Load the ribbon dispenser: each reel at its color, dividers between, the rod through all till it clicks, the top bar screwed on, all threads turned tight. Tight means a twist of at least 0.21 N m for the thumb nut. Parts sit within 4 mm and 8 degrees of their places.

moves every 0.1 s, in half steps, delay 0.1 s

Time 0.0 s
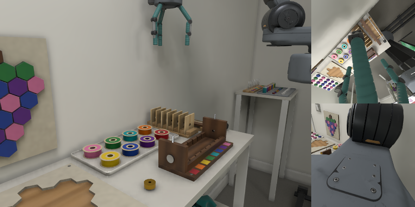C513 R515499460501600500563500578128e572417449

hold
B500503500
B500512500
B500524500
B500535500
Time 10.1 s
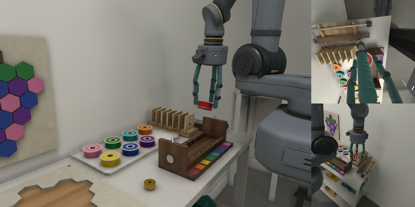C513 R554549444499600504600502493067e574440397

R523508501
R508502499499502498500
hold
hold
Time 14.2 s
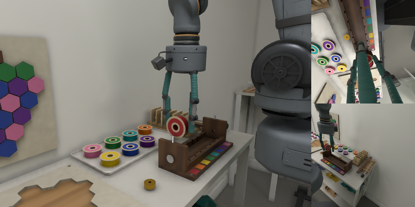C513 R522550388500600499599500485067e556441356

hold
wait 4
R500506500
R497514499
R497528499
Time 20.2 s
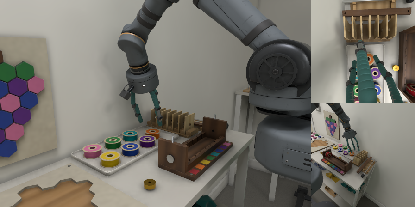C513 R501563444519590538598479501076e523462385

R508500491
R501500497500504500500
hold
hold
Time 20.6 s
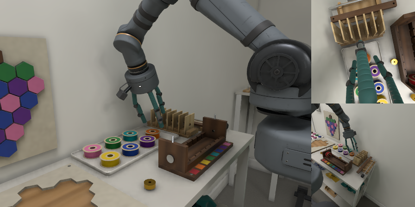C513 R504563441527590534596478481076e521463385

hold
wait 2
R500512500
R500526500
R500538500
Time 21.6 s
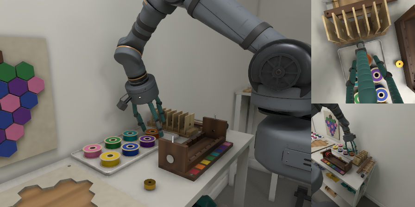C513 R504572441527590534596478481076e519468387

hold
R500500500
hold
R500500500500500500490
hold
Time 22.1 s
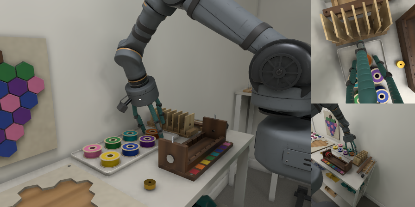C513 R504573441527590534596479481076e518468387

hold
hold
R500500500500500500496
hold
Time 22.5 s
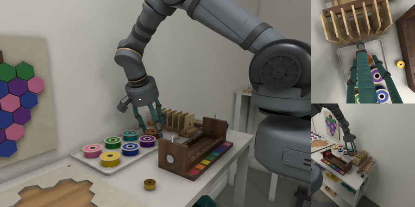C513 R504573441527590534596479481068e518468387

hold
R500498500
R500492500
R504476501498500501500
R509458501496500501500
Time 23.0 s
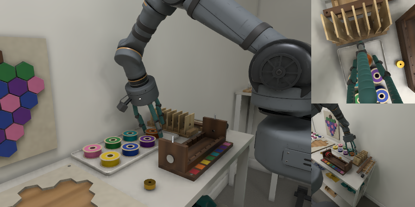C513 R504572441527590534596479481067e519468387

R520436502491500505500
R532420500488500508500
R556424503485500511500
R577440504484500514500
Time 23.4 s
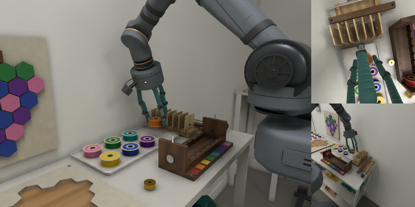C513 R508559441523593530597482482067e527458386

R597466506482502515500
R611486505481502513500
R618498507481500513500
R620500507481500513500
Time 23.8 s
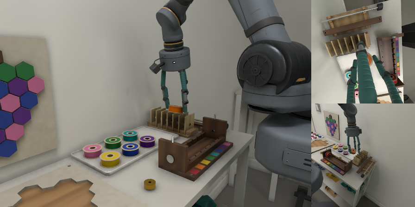C513 R528550442512598517598490484067e544448385

R615500504480500511500
R602500504484500509500
R577502504487500506500
R551500500491500505500
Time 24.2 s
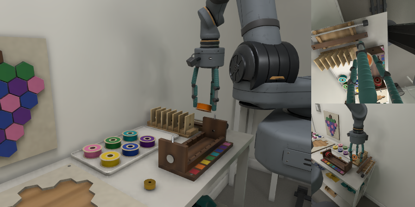C513 R550550443503600505599498485067e556445391

R525500500
hold
hold
hold
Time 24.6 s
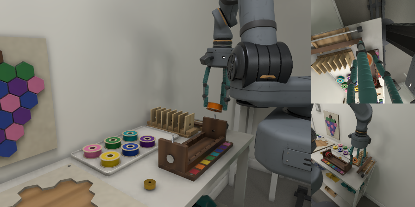C513 R560551443499600500599501484067e559445394

hold
hold
hold
R497510499
R495520497
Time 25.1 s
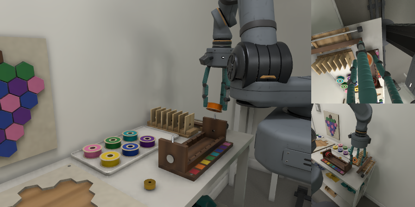C513 R560551443500600500599500485067e559445394

R492530496
R494536494500498500500e499516511
R496540493
R496538495500500500500
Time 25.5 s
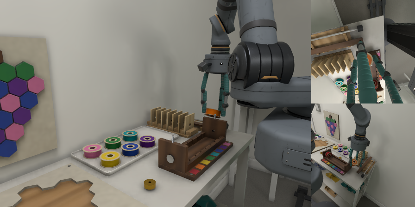C513 R558557442500600499599500485067e558447396

R491534492500500500505
R488528489
R489516487
R491506486
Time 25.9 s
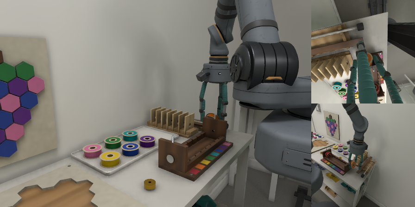C513 R557564441500600500599500485068e558449399

R494502489
R497496497
R503484501
R506464506498500501500
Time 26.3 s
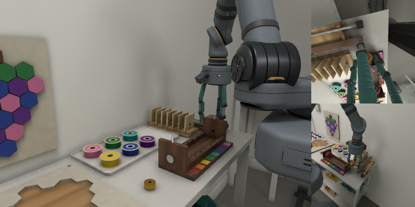C513 R556565440500600500599500485067e557449398

R508432512
R508408510
R497406492
R484422470
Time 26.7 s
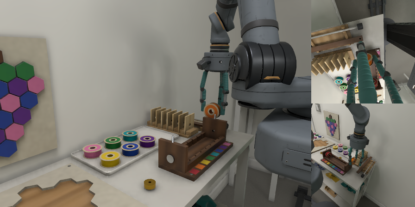C513 R558551441500600500599500485067e558445392

R462458435
R446494406
R440512394
R440518395
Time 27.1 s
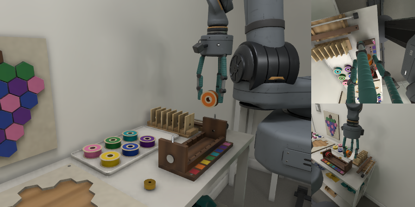C513 R550542428500600500599500485067e557441376

R442522408
R441522416
R438522421
R440522427
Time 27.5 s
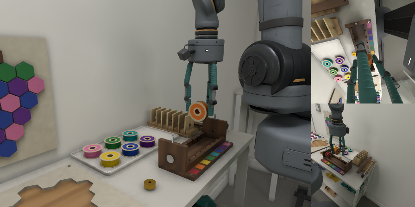C513 R537546407501600500599499485067e557441362

R451518440
R465512459
R482506478
hold
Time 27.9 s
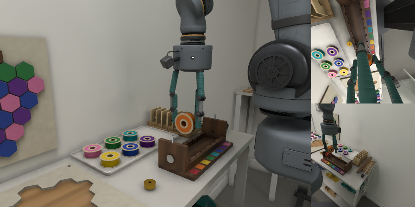C513 R527550394501600500599499485067e556441358

R500500500
hold
hold
hold
hold
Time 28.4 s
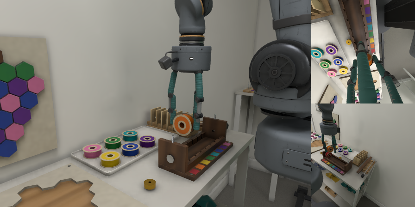C513 R526550393500600500599500485067e556441358

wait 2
R498506501
R498514501
R497530499
R497546499
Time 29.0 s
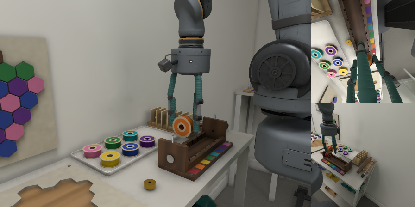C513 R526553393500600500599500485067e555441359

R499558498
R500560500502500499500
R500550500e477520520
R500538500e487520511
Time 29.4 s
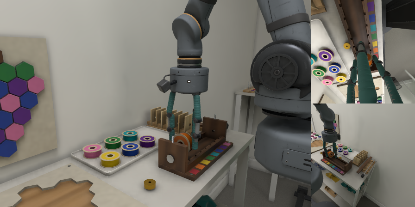C513 R526565393501600500599499485067e549444366

R502522499e492516507
R500512500
hold
hold
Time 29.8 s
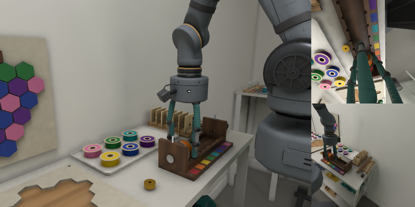C513 R526570393501600500599499485067e547447368

R500502500500500500510
R500502500500500500508
hold
hold
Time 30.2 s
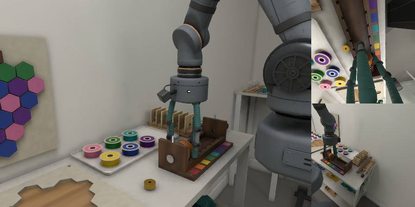C513 R526570393501600500599499485074e547447368

hold
R500496500
R500490500
R500476500500498500500
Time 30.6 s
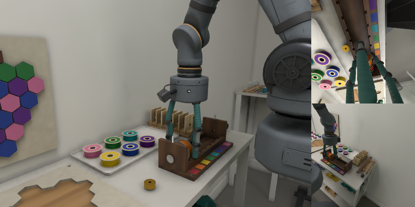C513 R526569393501600500599499485075e547447368

R500458500502494499500
R494432500508486499500
R484418501515476499500
R456428500518468498500
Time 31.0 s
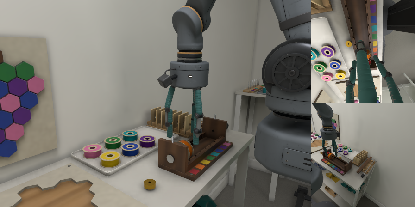C513 R525558393500600505600500493075e552443361

R424450500520462498500
R395480501522460497500
R378504500523460494500
R375524499525462494500
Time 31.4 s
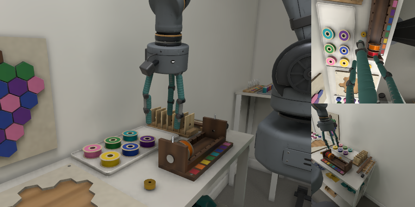C513 R510549394499598519598497518075e551443354

R379540498525462494500
R386552498523462492500
R396554498521464493500
R422544500515474495500
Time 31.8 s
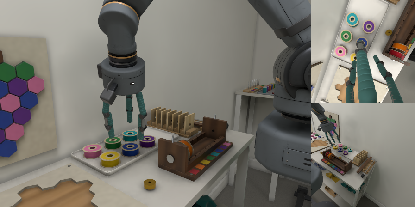C513 R482558394498593538587483546075e530452354

R449528500510482499500
R475514500
R493504498503496501500
hold
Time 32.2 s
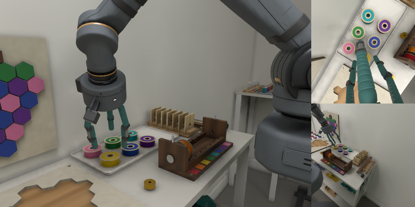C513 R472563394496590543581478554075e520460352

hold
hold
hold
hold
R501512502
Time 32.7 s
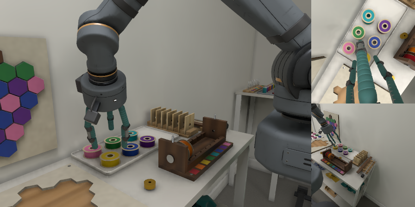C513 R472563394495590544581478554075e520460352

R499526503
R499538503
R499540503
R501532502
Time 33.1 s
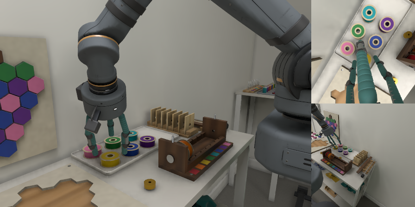C513 R472569394496590544581478554075e518462353

R500520500
R500508500
hold
hold
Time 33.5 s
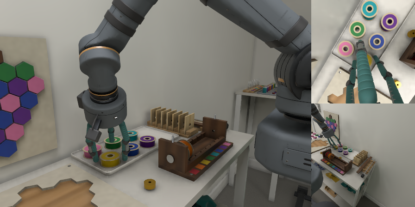C513 R472573394495590544581478554075e516465353

R500500500500500500490
hold
hold
hold
R500500500500500500495
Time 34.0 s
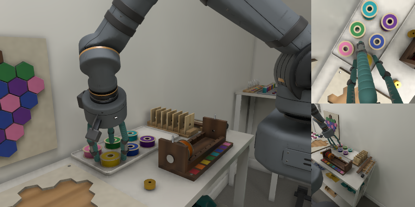C513 R472573394495590544581478554068e516465353

R500498500
R502492499
R507480502498502501500
R515466508496504501500
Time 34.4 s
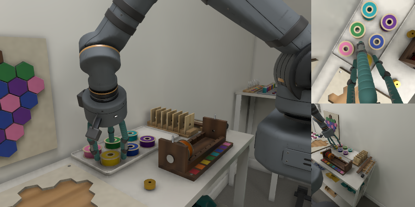C513 R472572394495590544581478554067e516465353

R532446519492510503500
R550432530491516505500e559454514
R566422539489518506500
R575420541487520504500
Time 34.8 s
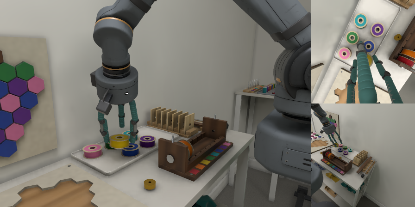C513 R480559399496592539586484548067e526456355

R580424545485524505500
R581432549485524505500
R588450551485524505500
R595468553486524502500
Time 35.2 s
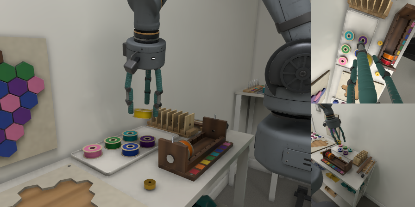C513 R496545408496595530593492536067e543445359

R601486557485524501500
R604498560485524501500
R607502562485524501500
R609500561487524500500
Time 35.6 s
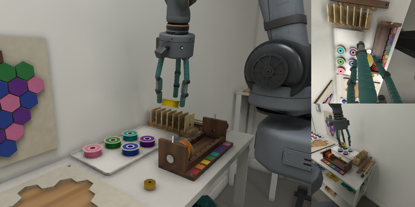C513 R520541421498598518598499518067e552442364

R606500560487524500500
R603504557487522500500
R595514553487522500500
R585524548489520497500
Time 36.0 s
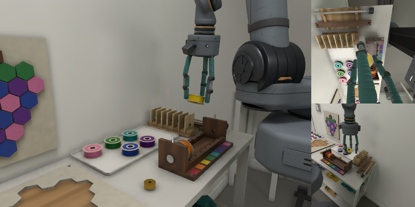C513 R540541432498600510600501502067e555441374

R572534539491518497500
R557538532493516498500
R539532521496512499500
R523522513497506499500
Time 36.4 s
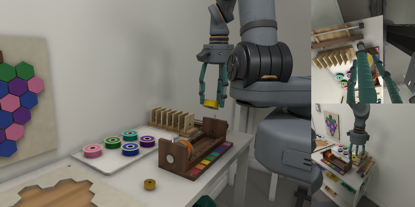C513 R557548442500600501599501487067e558443390

R510510505
R503502501
hold
R500500500
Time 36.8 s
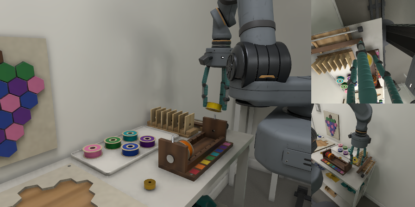C513 R559550443500600500599500485067e558444394

hold
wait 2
R499508498
R497518497498500501500
R494530496
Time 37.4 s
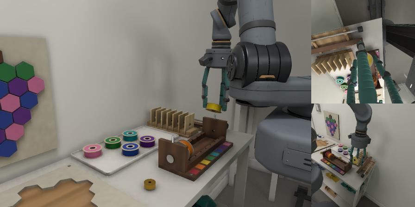C513 R559552443500600500599500485067e558444394

R494536496e501518515
R494538496
R496536493
R493534492
